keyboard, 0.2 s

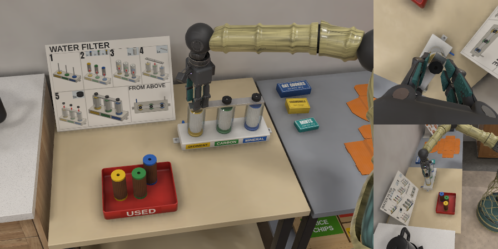R 56 950 1097, 0 100 0, -43 0 90, 38. Camera 1132, 2 70 72, 100 -2 0

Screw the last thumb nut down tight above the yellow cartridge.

> z5
